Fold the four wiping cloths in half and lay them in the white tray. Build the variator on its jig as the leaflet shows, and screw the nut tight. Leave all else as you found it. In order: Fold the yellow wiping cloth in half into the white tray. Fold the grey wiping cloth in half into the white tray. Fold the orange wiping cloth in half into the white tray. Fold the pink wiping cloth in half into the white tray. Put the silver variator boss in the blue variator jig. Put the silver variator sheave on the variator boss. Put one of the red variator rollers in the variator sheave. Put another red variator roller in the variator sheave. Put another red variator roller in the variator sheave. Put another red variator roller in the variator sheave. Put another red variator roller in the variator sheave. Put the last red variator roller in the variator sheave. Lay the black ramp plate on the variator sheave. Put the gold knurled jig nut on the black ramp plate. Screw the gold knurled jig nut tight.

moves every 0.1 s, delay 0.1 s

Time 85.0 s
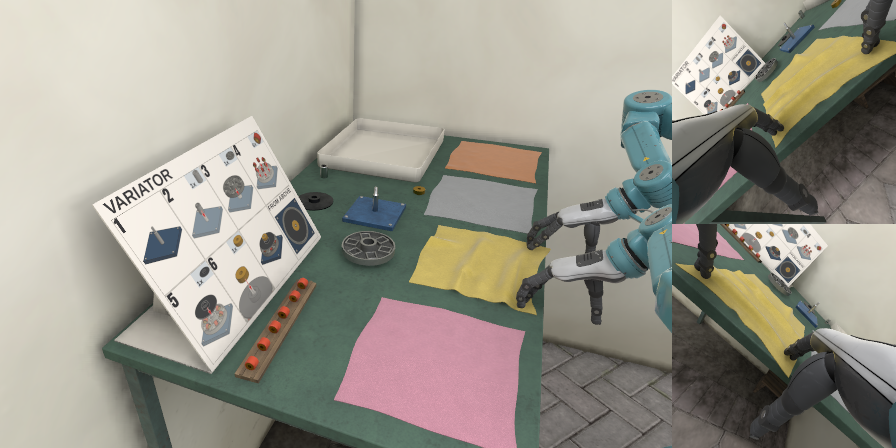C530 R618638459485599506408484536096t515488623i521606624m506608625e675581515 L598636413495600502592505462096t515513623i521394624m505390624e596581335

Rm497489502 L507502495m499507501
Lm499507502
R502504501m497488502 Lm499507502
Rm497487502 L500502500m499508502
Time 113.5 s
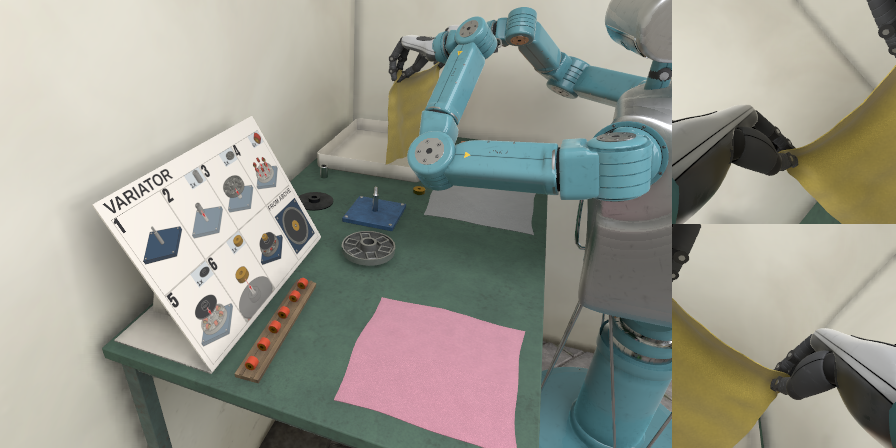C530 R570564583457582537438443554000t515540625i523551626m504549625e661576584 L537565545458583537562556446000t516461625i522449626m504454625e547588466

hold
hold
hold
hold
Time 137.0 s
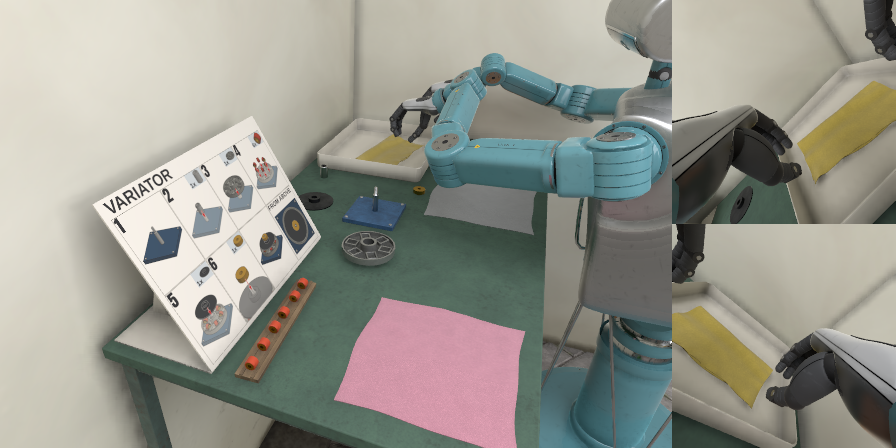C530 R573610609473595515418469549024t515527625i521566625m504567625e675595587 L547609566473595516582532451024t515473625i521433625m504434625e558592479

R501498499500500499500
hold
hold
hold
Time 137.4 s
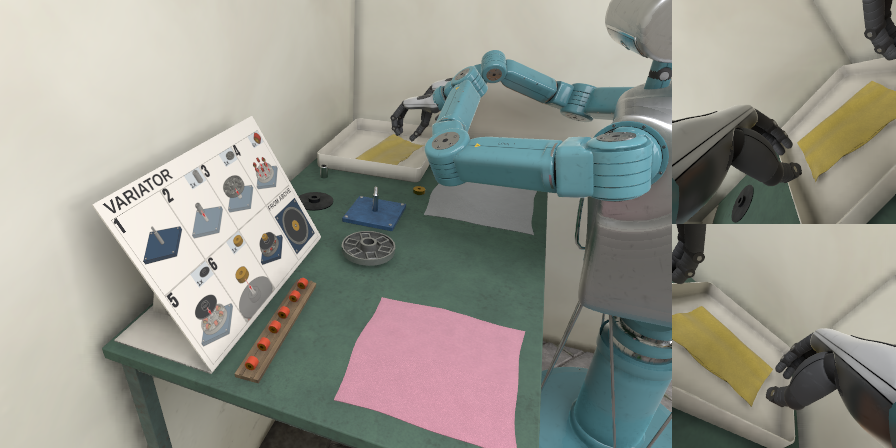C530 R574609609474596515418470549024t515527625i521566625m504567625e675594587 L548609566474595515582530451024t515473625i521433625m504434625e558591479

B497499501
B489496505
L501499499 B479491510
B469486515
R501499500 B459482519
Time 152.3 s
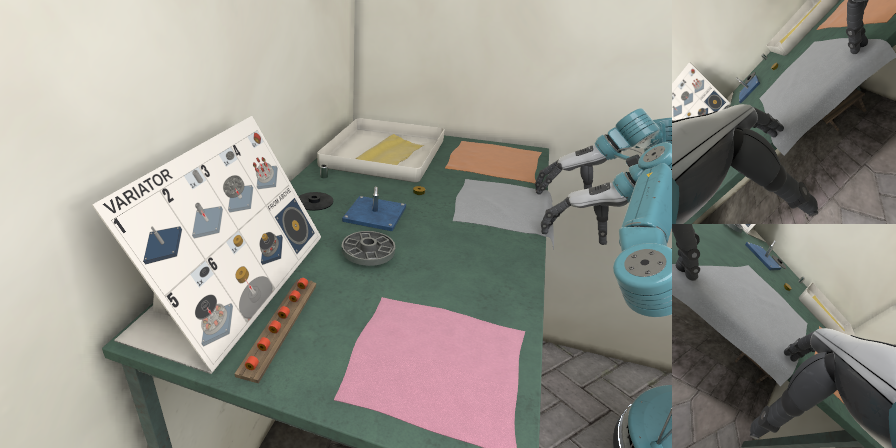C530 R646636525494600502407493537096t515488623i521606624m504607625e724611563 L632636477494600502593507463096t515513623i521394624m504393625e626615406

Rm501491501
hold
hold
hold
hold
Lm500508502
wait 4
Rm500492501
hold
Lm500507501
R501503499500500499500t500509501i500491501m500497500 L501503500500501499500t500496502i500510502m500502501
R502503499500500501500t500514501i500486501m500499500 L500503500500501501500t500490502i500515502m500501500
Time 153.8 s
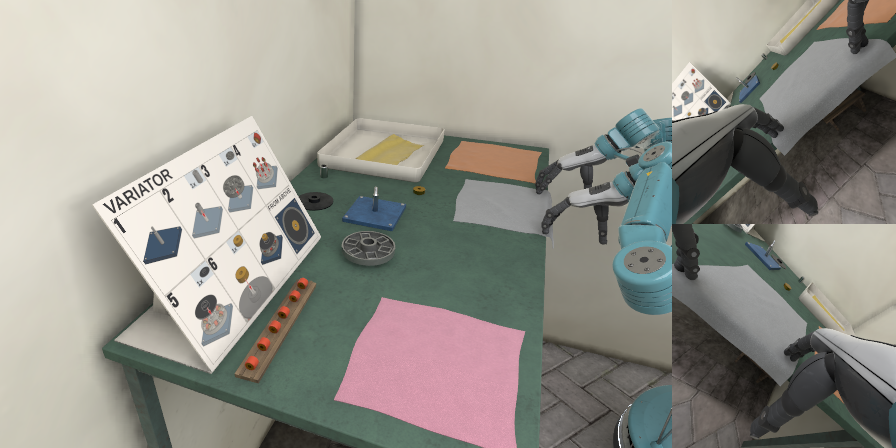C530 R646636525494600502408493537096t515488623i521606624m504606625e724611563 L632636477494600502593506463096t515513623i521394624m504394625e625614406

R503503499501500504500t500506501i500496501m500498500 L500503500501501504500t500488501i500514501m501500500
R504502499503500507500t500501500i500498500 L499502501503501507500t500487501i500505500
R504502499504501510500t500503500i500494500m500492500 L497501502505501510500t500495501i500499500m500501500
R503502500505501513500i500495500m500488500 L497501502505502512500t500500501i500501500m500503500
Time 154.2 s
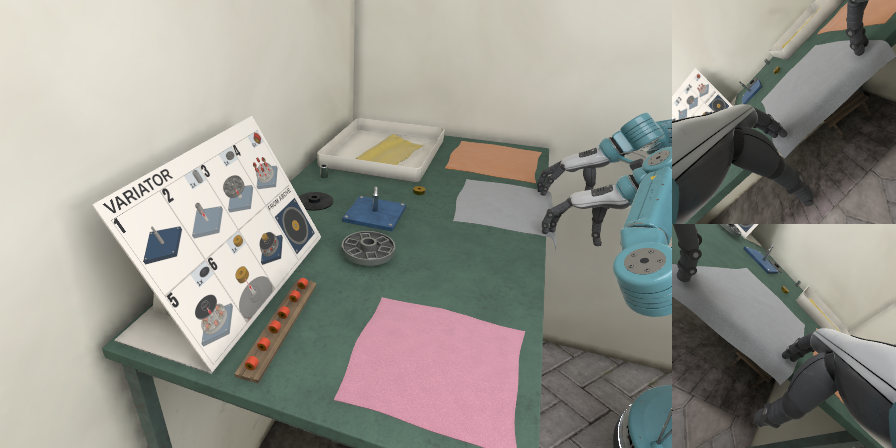C530 R647637525487599505408486537089t515497624i521598625m504605625e727612563 L632637477488599505591513462085t515501625i521409625m504394625e625614405

R503501500505500514500t500505500i500495500m500487500 L497501501505502514500t500507498m500504500
R503501499505500514500t500505500i500496500m500499500 L497501501506502514500t500502499m500508500
R503502499506500515500t500501500i500499500m500499500 L497502501506502514500t500495499m500512500
R502502499506500515500t500502500i500499500m500498500 L498503501506501515500t500500499i500501500m500501500e500500496
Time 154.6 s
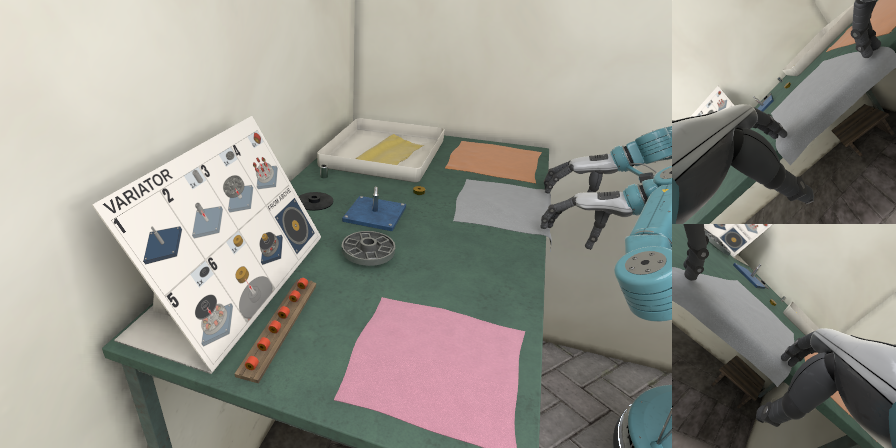C530 R648637525468594513413466536074t515503624i521591625m504593625e734616563 L629637478469594514586534461083t515502625i521410625m504398625e626615402

R501503499506500515500t500499500m500495500 L498503501506501515500t500496500i500505500m500501500
R499504500506500515500e514508497 L498503500507501514500t500500499i500499500m500503500
R498504500506500515500 L498504500507501514500t500497500i500499500m500505500
R498504501505500515500 L498504501507501514500m500505500e507511493
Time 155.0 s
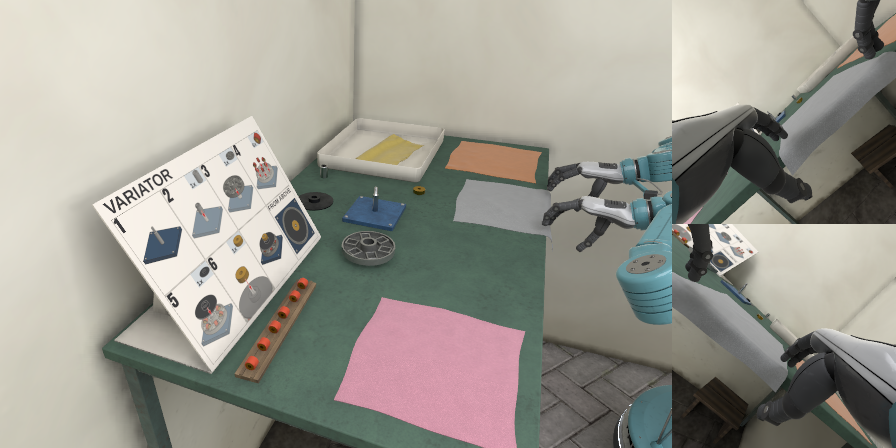C530 R647638525449583521423444532072t515503624i521590625m504591625e741620561 L628637479450583523575555464075t515499625i521412625m504404625e626615401

R498504501505500515500 L498504501506501514500t500497500i500502500m500501500e511515491
R497504502506500515500 L498504500506501515500t500491500i500506500m500502500e512516490
R496504502506500515500 L498505500507501515500t501500500i501500500m500501500e512516490
R496504501506500515500 L497504501507501514500t500502500i500497500m500502500e512515490
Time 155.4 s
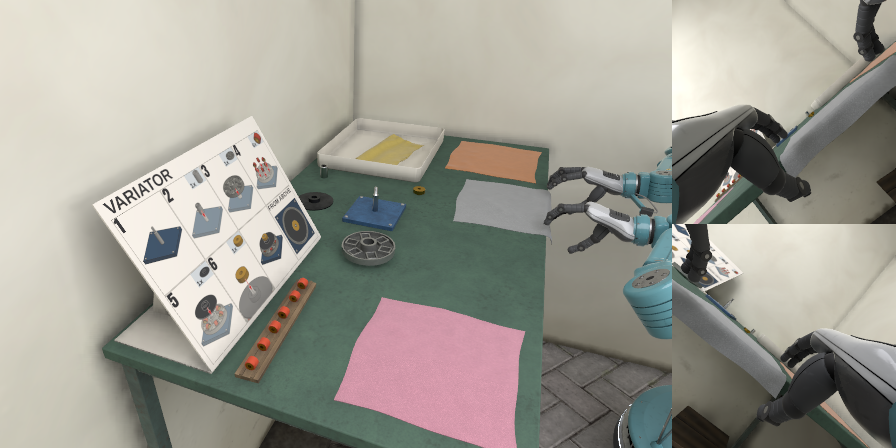C530 R646638526432568528437427526072t515503624i521590625m504590625e746624559 L626638479434568532561573470070t515495625i521412625m504408625e630621397

R496504501506500515500 L497503501507501514500i500496500e512514492
R496503502506500515500 L496503501507501515500e512513493
R495503502506500515500 L496503502507500515500e511512495
R494501502506500515500 L494502502507500514500
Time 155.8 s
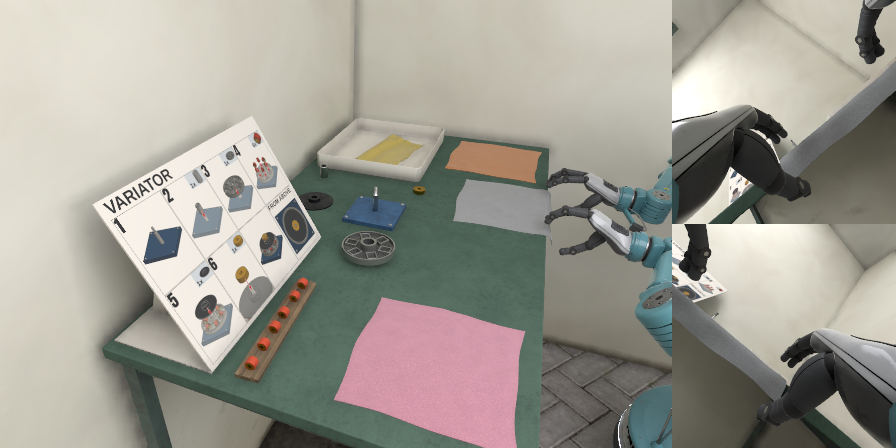C530 R643639527419549533455413519072t515503624i521590625m504590625e747627556 L625639480422549539544587477071t515496625i521410625m504410625e635627394

R494501502505500514500 L494501502507500514500
R494501503505500513500 L494501502506500512500
R494500502504500511500 L495500502505500510500
R496499501503500508500 L496500502503500508500
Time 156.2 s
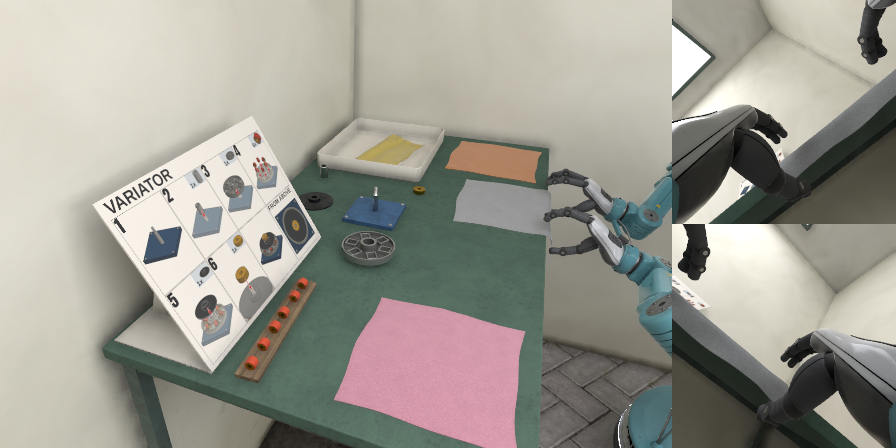C530 R641639528411528536474404511072t515503624i521590625m504590625e745631552 L622639481414529543525596487072t515497625i521410625m504410625e637629395

R497500501502500505500 L497500501502500505500
Le503502499
hold
L500500500
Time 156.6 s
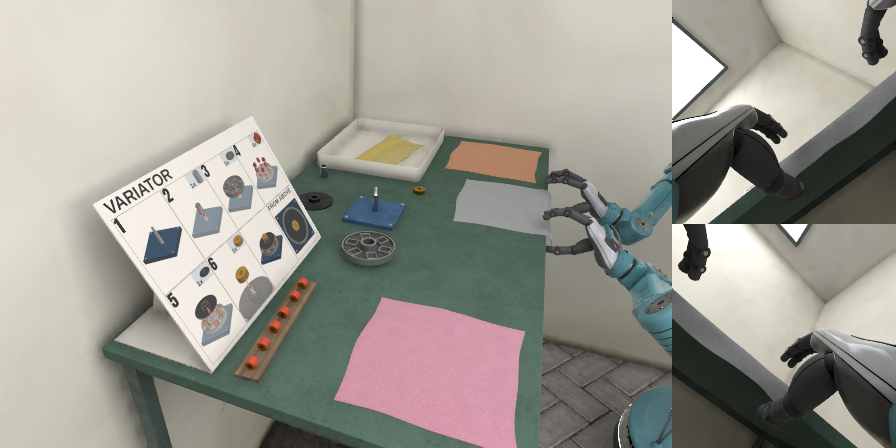C530 R639639528409519537482402508072t515503624i521590625m504590625e743632551 L621638482412520544518598491072t515497625i521410625m504410625e638630395

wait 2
Rt500501500i500498500m500498500 Lt500499500i500501500m500502500
Rt500505500i500495500m500495500 Lt500496500i500505500m500505500
Ri500495500
Rt500505500i500495500m500495500 Lt500496500i500505500m500505500
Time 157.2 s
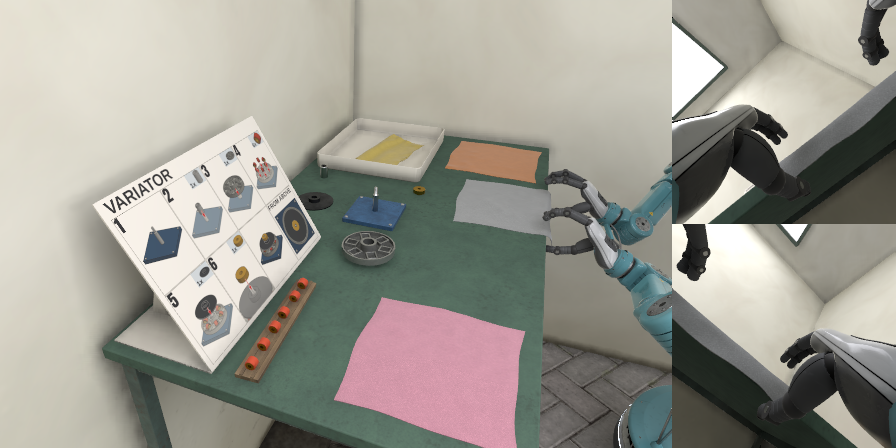C530 R639639528409519537482402508066t515505624i521587625m504587625e743631551 L621638482412520544518598491067t515495625i521413625m504413625e638630395

Rt500504500i500495500m500495500 Lt500496500i500505500m500505500
Rt500504500i500495500m500495500 Lt500496500i500505500m500505500
Rt500504500i500495500m500495500 Lt500496500i500505500m500505500
Rt500504500i500495500m500495500 Lt500496500i500505500m500505500
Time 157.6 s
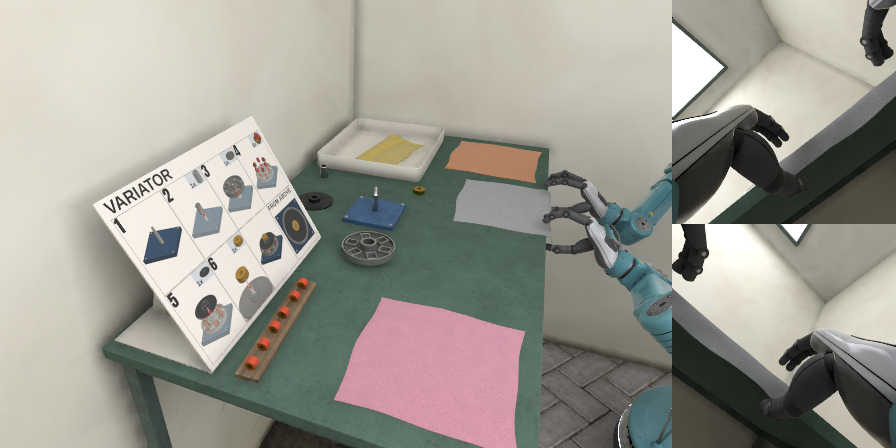C530 R639639528409519537482402508056t515510624i521581625m505582625e743631551 L621638482412520544518598491057t515490625i521419625m504418625e638630395

Rt500504500i500495500m500495500 Lt500496500i500505500m500505500
Rt500504500i500495500m500495500 Lt500496500i500505500m500505500
Rt500504500i500495500m500495500 Lt500496500i500505500m500505500
Rt500504500i500495500m500495500 Lt500496500i500505500m500505500
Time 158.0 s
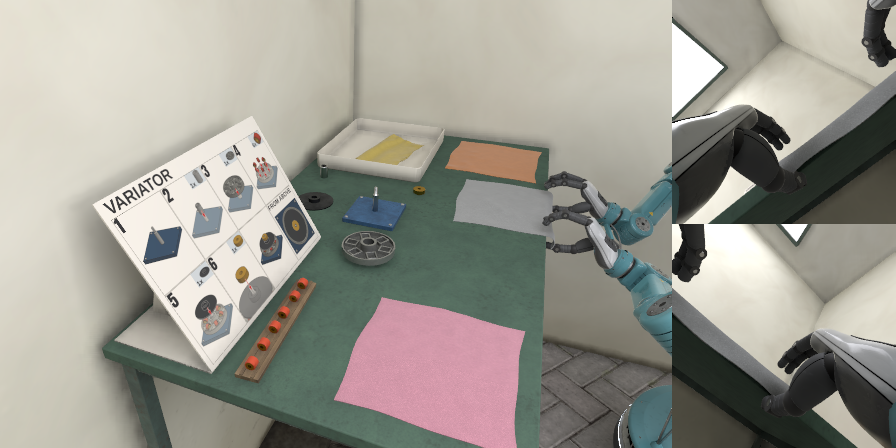C530 R639639528409519537482402508045t515515624i521575625m505576625e743631551 L621638482412520544518598491046t515486625i521425626m504424625e638630395

Rt500504500i500495500m500495500 Lt500496500i500505500m500505500
Rt500504500i500495500m500495500 Lt500495500i500505500m500505500
Rt500505500i500495500m499495500 Lt500495500i500505500m500505500
Rt500505500i500495500m499495500 Lt500495500i500506500m500505500
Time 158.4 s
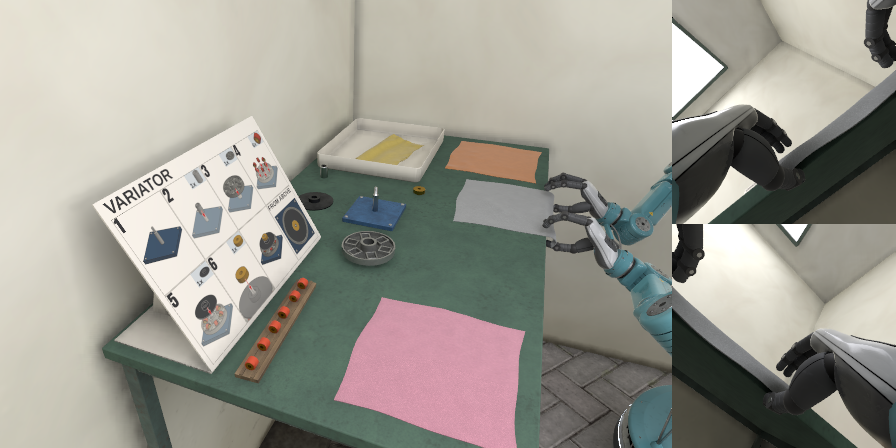C530 R639639528409519537482402508035t515519625i521569625m505570625e743631551 L621638482412520544518598491035t515481625i521431626m505431625e638630395

Rt499500500i500495500m500495500 Lt500499500i500506500m500505500
Rt500499500i500495500m500495500 Li500506500m500505500
R500499500i500495500m500495500 Li500506500m500505500
Ri500495500m500495500 Li500506500m500505500
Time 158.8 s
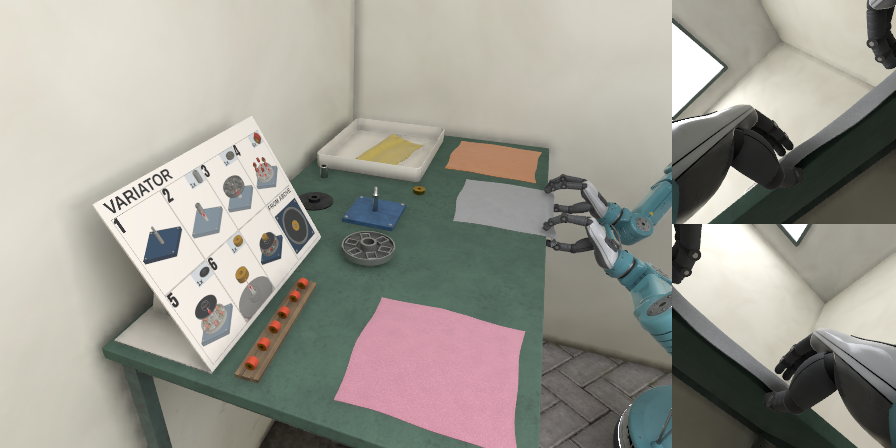C530 R639639528409519537482402508029t515519625i521563625m504564625e743631551 L621638482412520544518598491028t515480625i521438626m505437626e638630395

Ri500495500m500495500 Li500506500m500506500
Ri500495500m500495500 Li500506500m500506500
Ri500495500m500495500 Li500506500m500506500
Ri500494500m500495500 Li500506500m500506500
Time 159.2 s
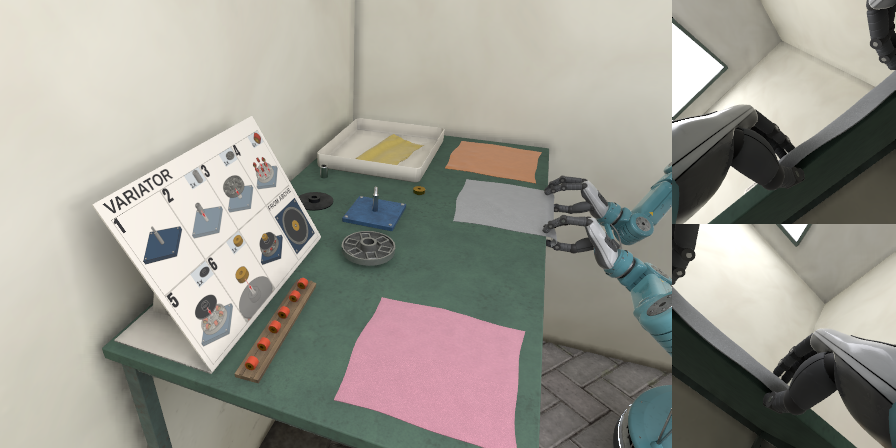C530 R639638528409519537482402508024t515518625i521557626m504558625e743631551 L621638482412520544518598491021t515480625i521445626m505443626e638630395

Ri500494500m500495500 Li500507499m500506500
Ri500493500m500494500 Li500508498m500507499
Ri500492498m500494499 Lm500507499
Rm500493499 Lt500490499i499507498m500504498
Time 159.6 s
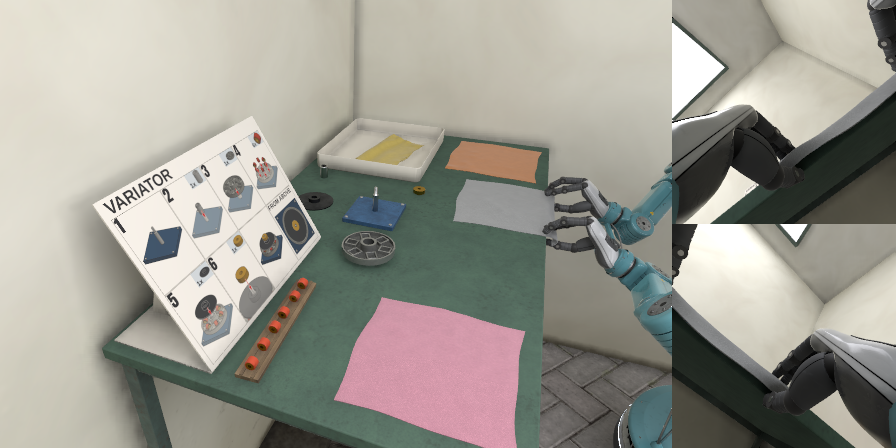C530 R639638528409519537483402508020t515518625i521553626m504554627e743631551 L621638482412520544518598491017t515480625i522448626m504448627e638630395

Rt500510499i499493498m501496498 Lt501483497i498510496m500505496
Rt500514498i499492497 Lt501478495i498514494m500507495
Rm501496497 Lm500508496
Rt501513498i499490496
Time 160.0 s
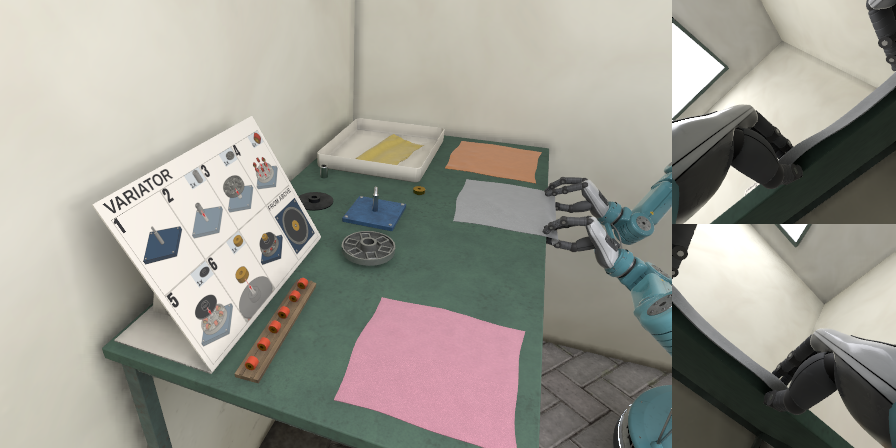C530 R639638528409519537483402508015t515522624i522552626m504553626e743631551 L621638482412520544518598491013t515476624i522449626m504447626e638630395

Rt501511498m500494497 Lm501509496
R500503500t501512498i498489496 L500502500t501480495i497515494m501509496
R501503499t501512498i498488496m500493497 L501502500
R502503499t501513497i498487495m500492497 L502503499
R502502499t501515496i498485494m501491496 L502503499m501510496
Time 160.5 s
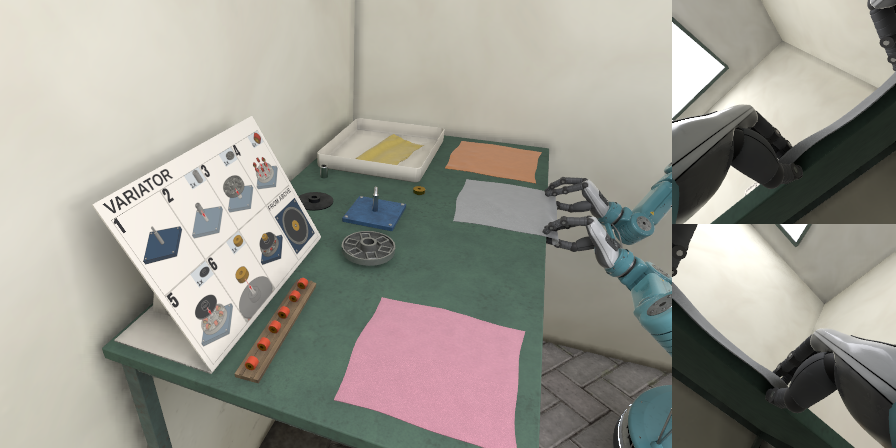C530 R640638528409519537483402508013t515525624i521552626m504553627e743631551 L621638482412520544518598491012t515476625i520450626m504448626e638630395

R503503499t501517496m501490496 L503503498
R504503499t502518496i499485494 L504503498
R505503499t502519495 L505503498
R505503498t502520495m500490495 Lt501479495
R505504496m500490495 L506502498
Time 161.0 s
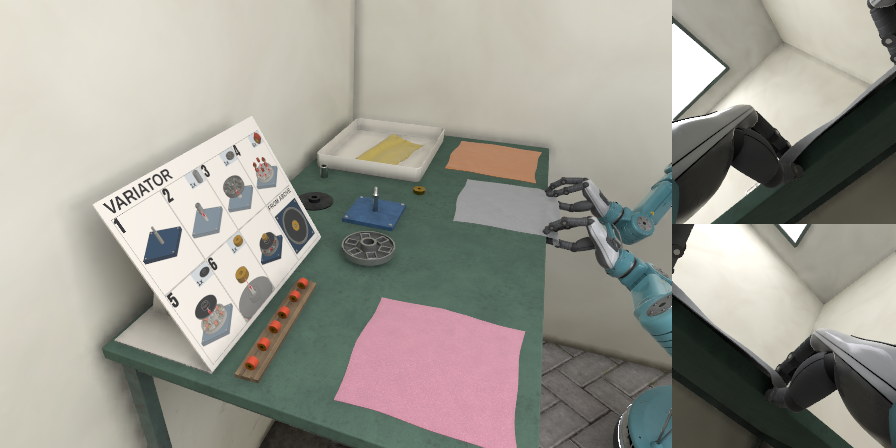C530 R640638528409518537483402508011t516524625i524549625m504552627e743631551 L621638482412519544517598491012t516476625i520450626m504448627e638630395

R505504496t500521495i495489495 L507502498e505505496
R503503498m501490495 L507502498m500511494e507506494
R502502499 L503504498m500509496e507506494
R502502499 L503503498
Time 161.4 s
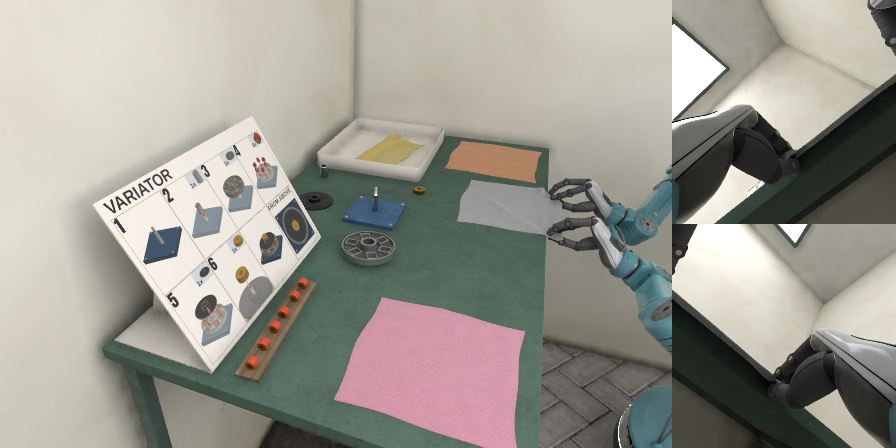C530 R642638527409519537483402508000t515531624i522543623m503550627e744632551 L623638481412519544517598491000t516467623i520453624m504451626e640632394

R503502499t501513496m502491496 Lm501507497
L501501500t501487496
R500501500 L500500500500500500500
L499500500
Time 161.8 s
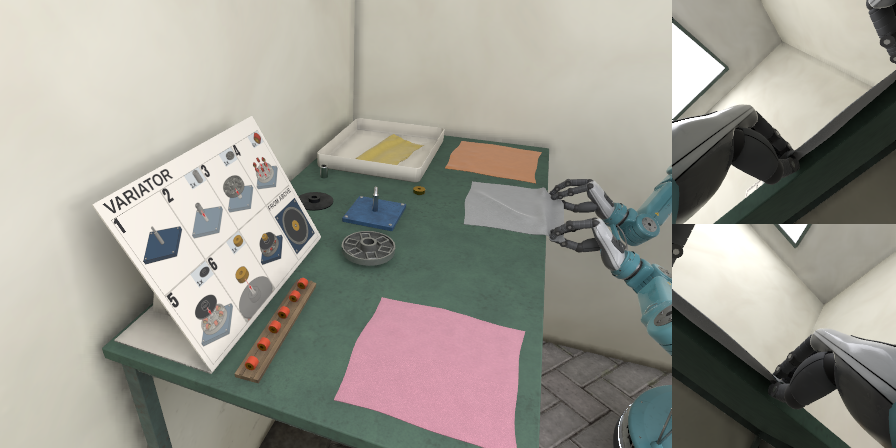C530 R642638527409519537483402508000t515532624i522545624m504550627e745632551 L624638481412520544518598491000t516466623i520454624m504456624e641633393

R499501500
R499501500 L499500501
L499500501
R499501500
R498501500 L499500500
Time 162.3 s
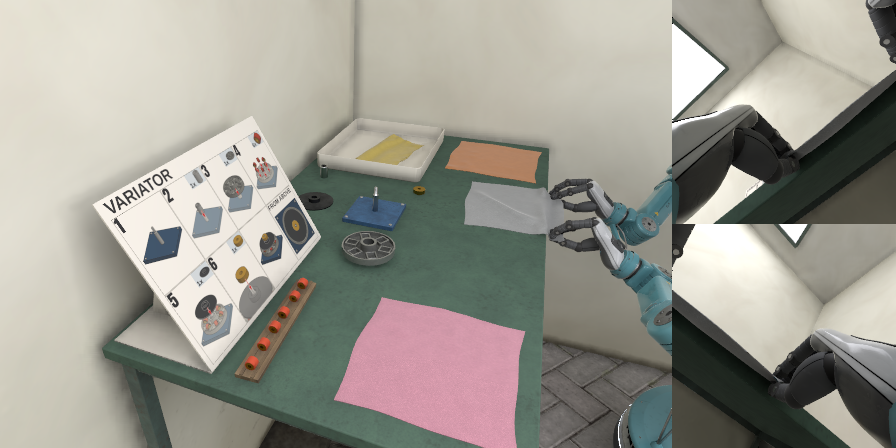C530 R642638527409519537483402508000t516532624i522545624m504549627e745632551 L623638481412520544518598491000t516466623i520454624m504456624e641632393

hold
R499501500 L499500500
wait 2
R499497500499500498500 L499495501500499499500
R498491500499499497500 L499489501499498497500
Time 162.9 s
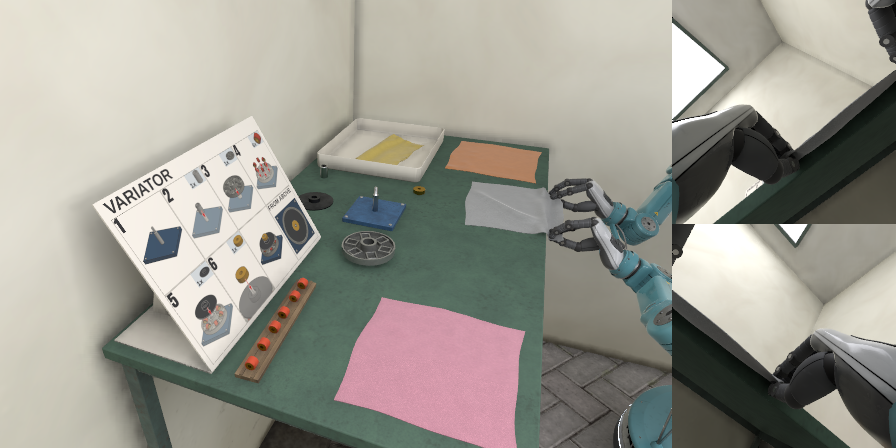C530 R642638527409519537483402508000t516532624i522545624m504549626e745632551 L623638481412520544518598491000t516466623i520454624m504456624e641632393

R497483501498499495500 L499483501498496495500
R496478502498499494500t501513496e500489511 L498477501498495494500
R495473502497500492500e498487513 L496472502497495493500
R494470503497500491500 L495470503497496493500
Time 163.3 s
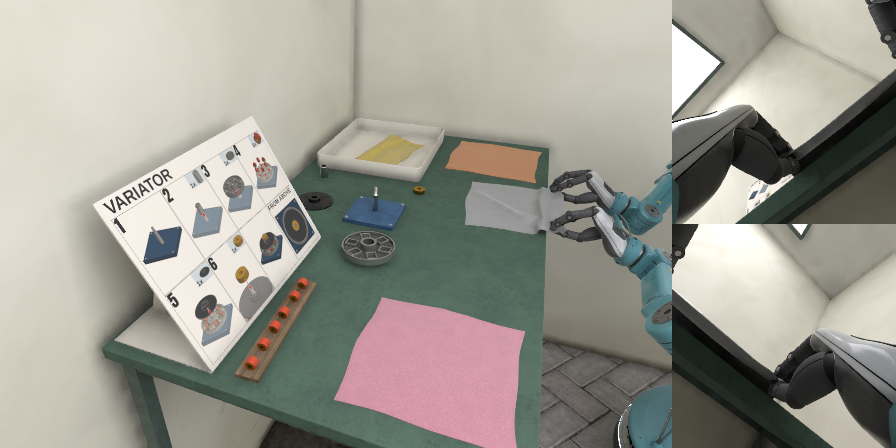C530 R641632528410526536476403510000t516532624i522545624m505546625e745629554 L622631481412527539524596490000t516466623i520454624m504456624e640632394

R493469504497499491500 L494470504497498492500
R491469505497499491500 L492469505497499491500e489490510
R489469507497499491500 L490469507497499491500e488488513
R488470509497499491500 L489470508497499491500e489488515
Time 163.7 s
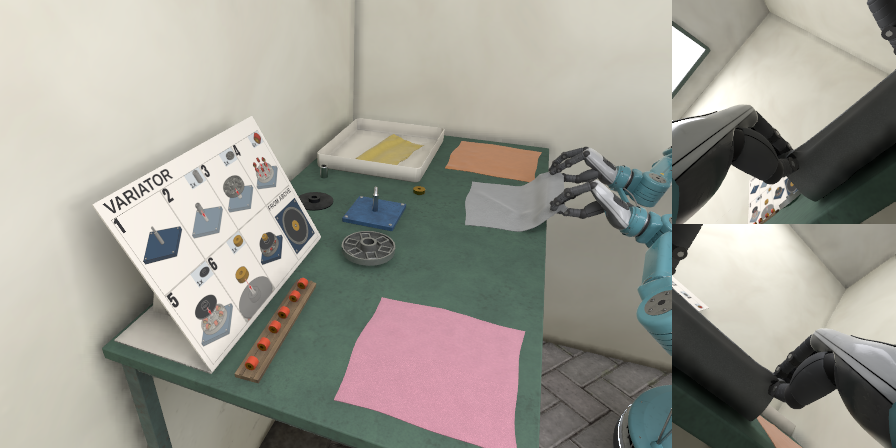C530 R638619529415540534463408514000t516532624i522545624m505546625e743623559 L620619483414539534536592486000t516466623i520454624m504456624e637629397

R488470510497499491500 L488470509497500491500
R487471510496499491500 L487471509497500492500
R486471510496500491500e481475511 L487471510497499492500
R486471510497500491500e480473510 L487471510497499491500
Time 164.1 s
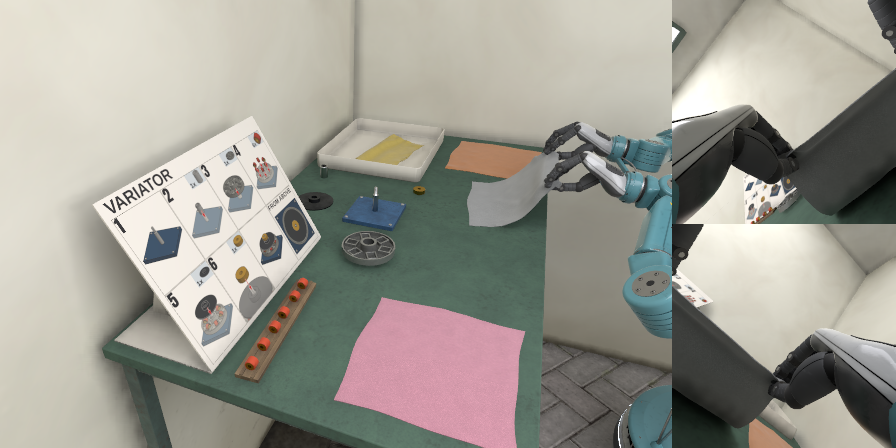C530 R633607533420552530451415518000t516532624i522545624m505546625e737615564 L615607486420551531548586482000t516466623i520454624m504456624e633624404

R486471510497499491500e482474509 L487471510497500491500
R486472510496499491500e482474507 L487471509497500491500
R486471509497500491500e482473505 L487471508497500491500
R486471509497500491500e482473503 L487471508497499491500
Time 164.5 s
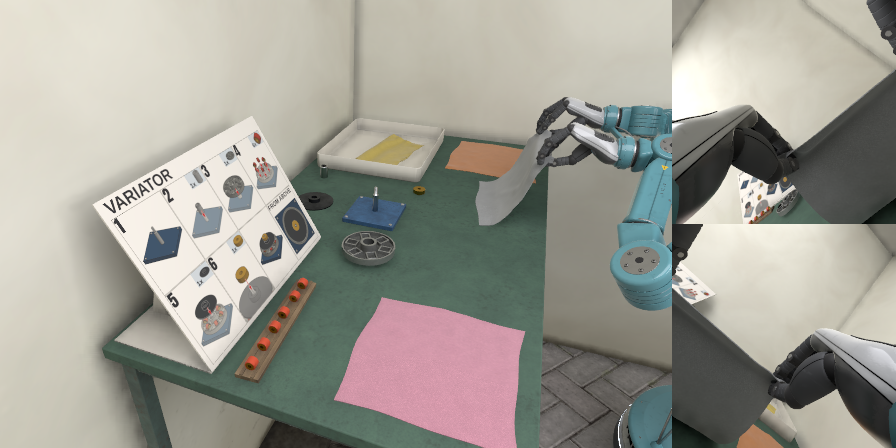C530 R627595537428564527440423522000t516532624i522545624m505546625e729604568 L610595491427563527559578478000t516466623i520454624m504456624e629617414

R486472509497499491500e483473502 L487471509497499492500
R486472509497499492500e483474501 L486472509497500492500
R485471509497499492500 L486472509497500491500
R485471509497500491500 L486471508497499491500
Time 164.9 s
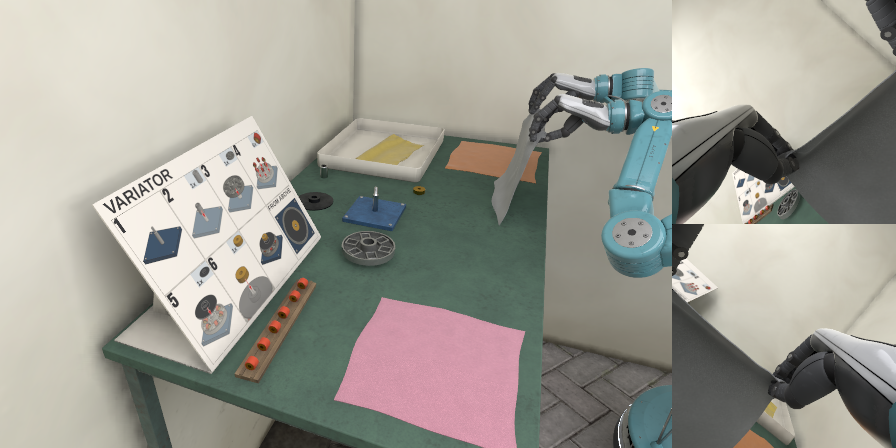C530 R621583541436574523431432525000t516532624i522545624m505546625e721592569 L604583494436573523569568475000t516466623i520454624m504456624e627607423

R485472509497500491500 L486471509497499492500
R485473509497500492500 L485473508497500492500
R486475509497499493500 L486476508498500492500e498472513
R488478507498499493500 L488479507499500494500e499474510
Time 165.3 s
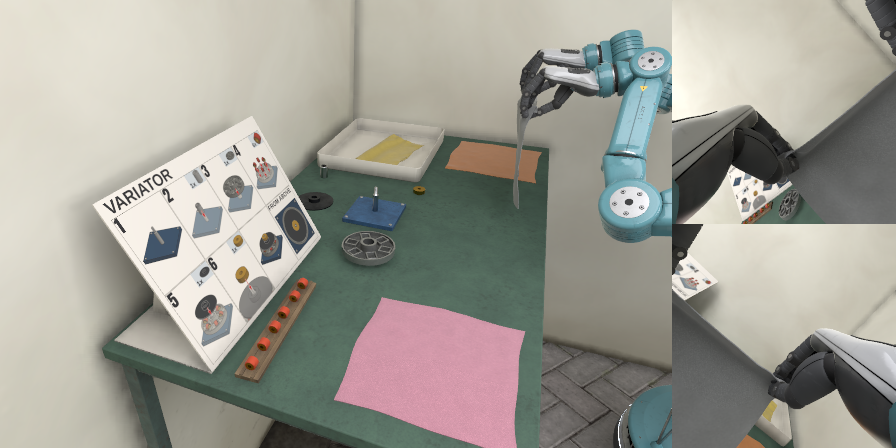C530 R615572545446582519423443528000t516532624i522545624m505546625e713581567 L598571498446582519577557472000t516466623i520454624m504456624e626596432

R491483506498500495500 L491483505499500496500e499479506
R494489504499500497500 L494488503499500497500e498483503
R497495502 L497494502
hold
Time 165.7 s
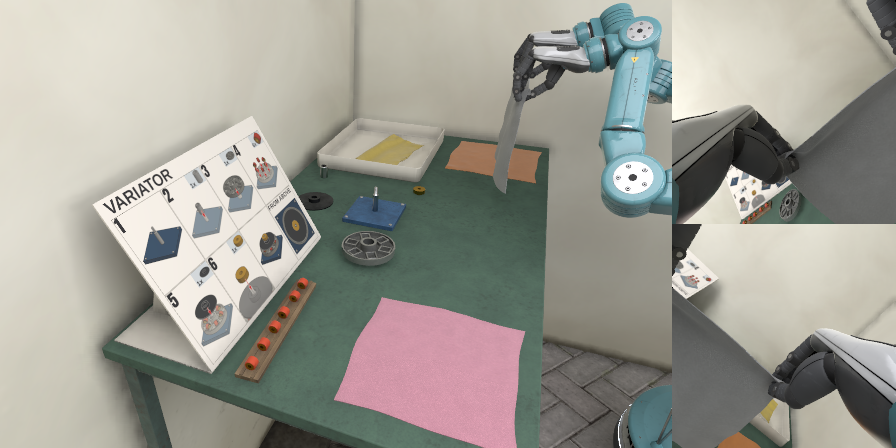C530 R611564548453587516418450528000t516532624i522545624m505546625e708574564 L595564500453587517582550471000t516466623i520454624m504456624e625586435

R500499500
hold
hold
hold
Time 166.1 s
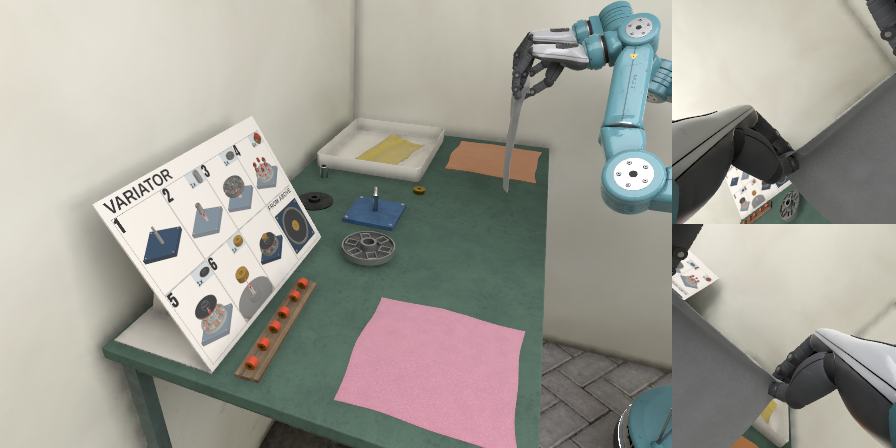C530 R611564548453587516418450528000t516532624i522545624m505546625e708574564 L595563501453587517582550472000t516466623i520454624m504456624e625585435

hold
hold
hold
hold
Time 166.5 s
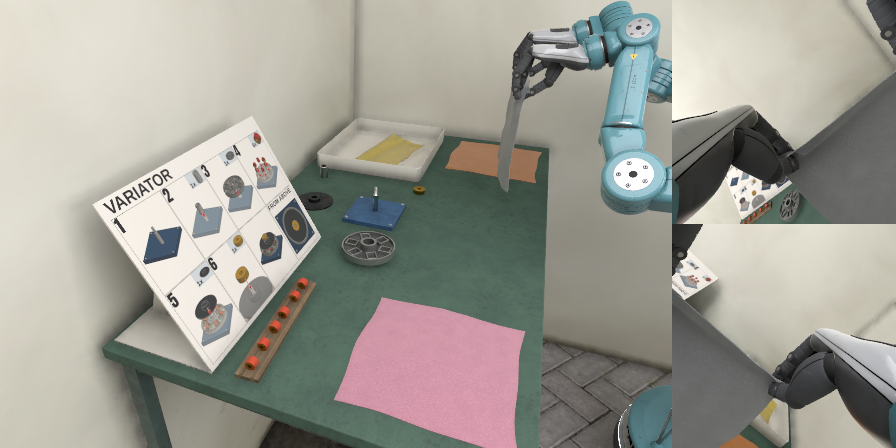C530 R611564548453587516418450528000t516532624i522545624m505546625e708574564 L595563501453586517582550472000t516466623i520454624m504456624e625585435

hold
hold
hold
B501501499
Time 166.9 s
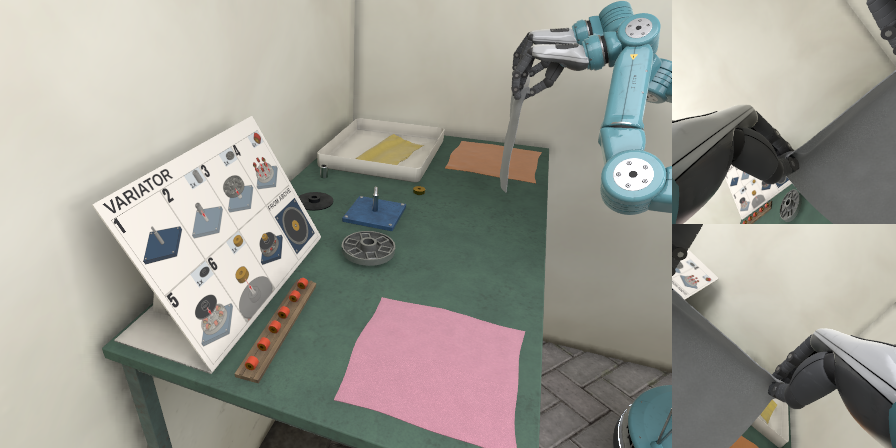C530 R611564548453587516418450528000t516532624i522545624m505546625e708574564 L595564501453587517582550472000t516466623i520454624m504456624e625585435

B507503497
B517506492
L498502501500500499500 B528511487
L498502501 B538515482
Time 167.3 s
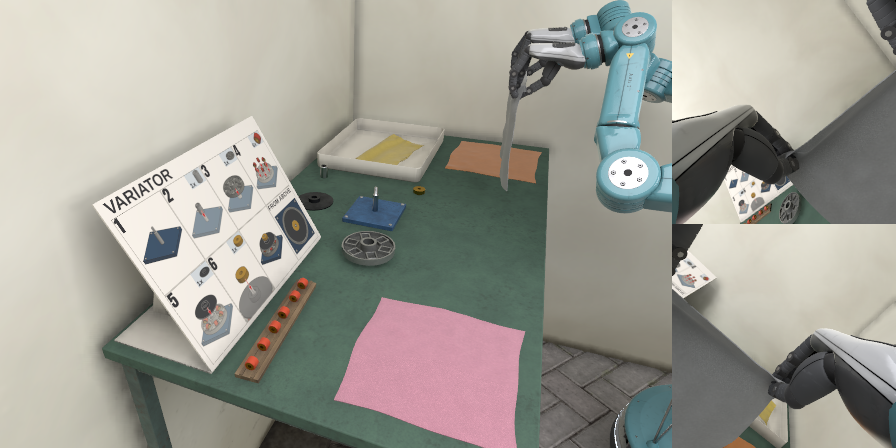C530 R609563549453587517418450529000t516532624i522545624m505546625e706574565 L592563503453586517581550471000t516466623i520454624m504456624e622585437

R498501500 B547518479
B553520476
B557522473
B559522472
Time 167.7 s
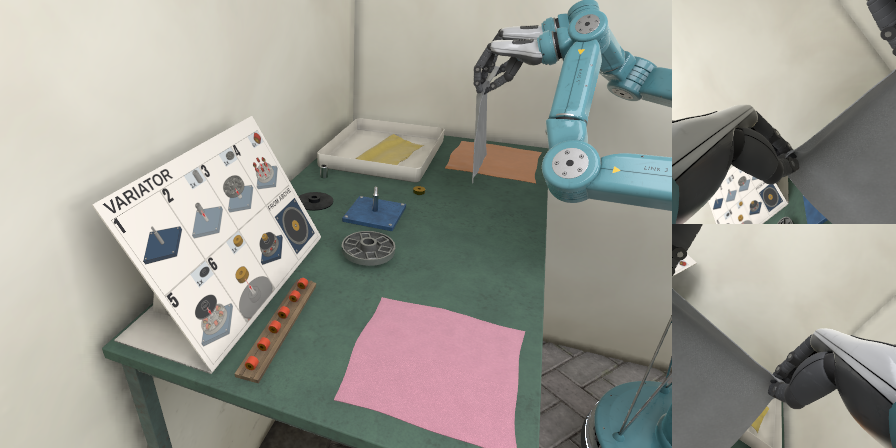C530 R596564562454587520420450534000t516532624i522545624m505546625e693574571 L576564516455587520580550466000t516466623i520454624m504456624e601585449

B560522472
B558522473
B553520475
B546518478
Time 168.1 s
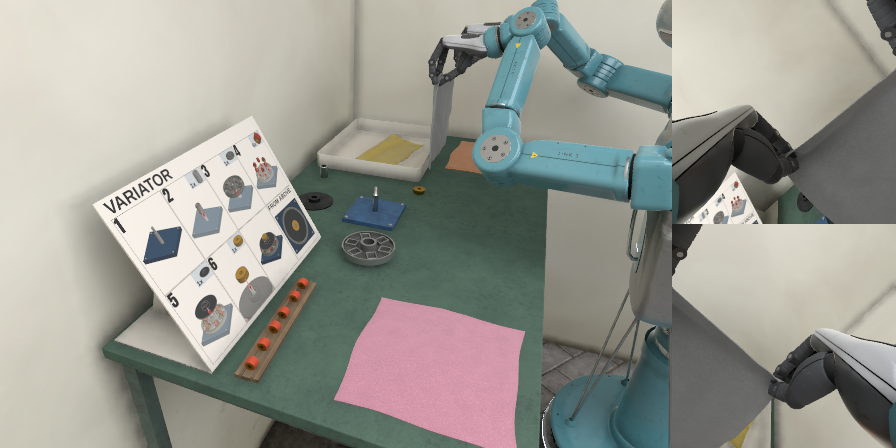C530 R579564579456587523424450541000t516532624i522545624m505546625e677574580 L555564536457587524576550459000t516466623i520454624m504456624e575585466

B538515481
B529511486
B519507491
B508503496
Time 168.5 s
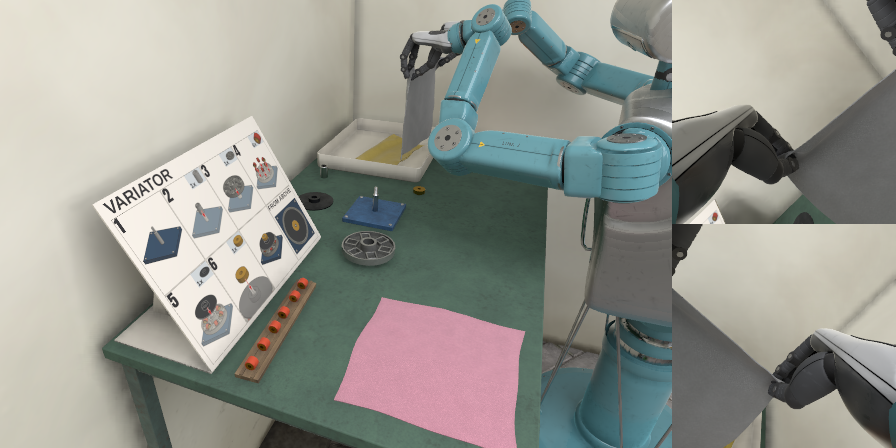C530 R569564592458587526426450546000t516532624i522545624m505546625e667574587 L543564550458587526574549454000t516466623i520454624m504456624e559585479

hold
hold
hold
hold
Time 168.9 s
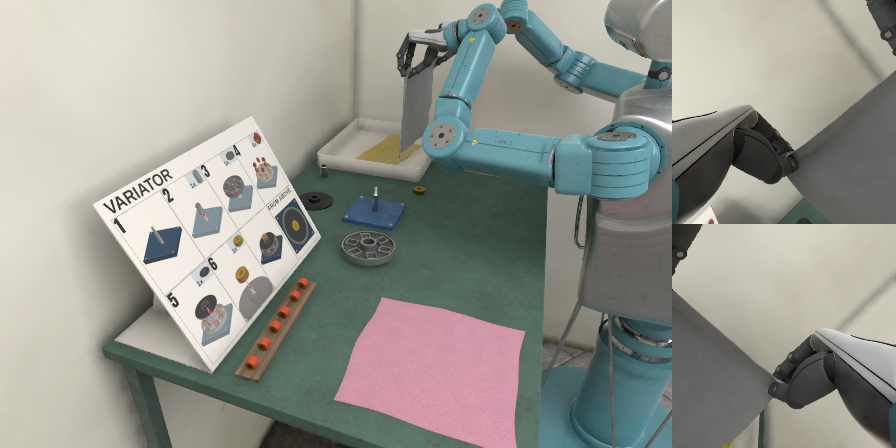C530 R569564593458587526427450546000t516532624i522545624m505546625e666574587 L542563551458587527573550454000t516466623i520454624m504456624e557585481

hold
hold
hold
hold
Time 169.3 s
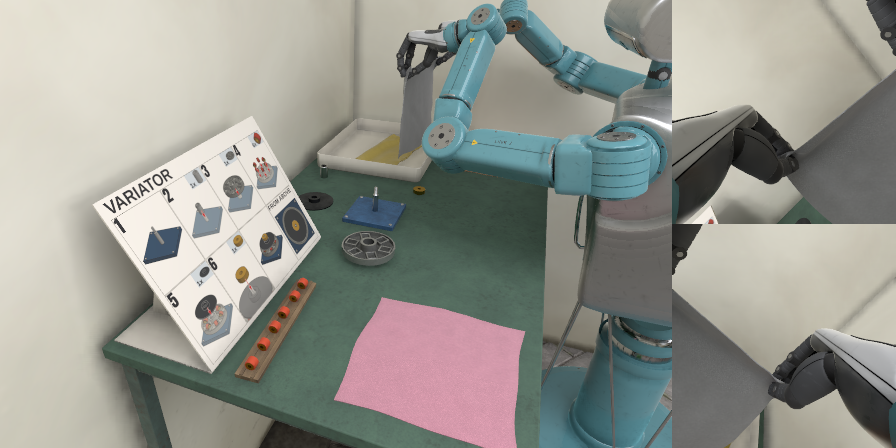C530 R569564593458587526426450546000t516532624i522545624m505546625e666574587 L542564551458587527574550454000t516466623i520454624m504456624e557585481

hold
hold
hold
hold
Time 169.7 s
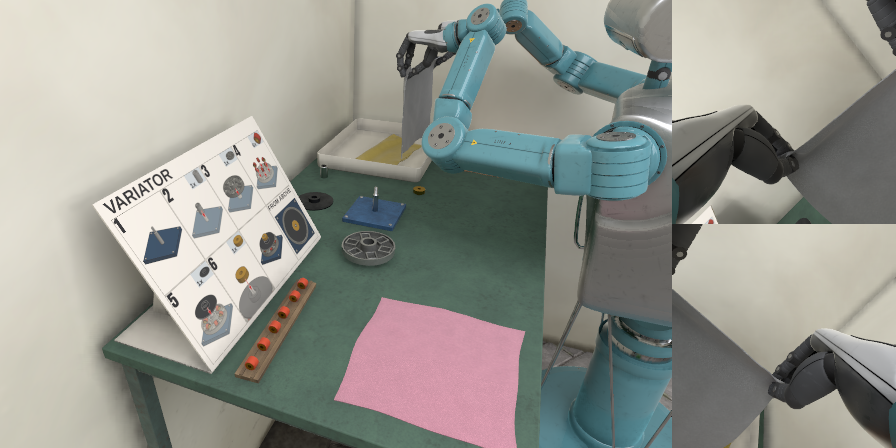C530 R568564593458587526426450546000t516532624i522545624m505546625e666574587 L542564551458587527574550454000t516466623i520454624m504456624e557585481

hold
hold
hold
hold
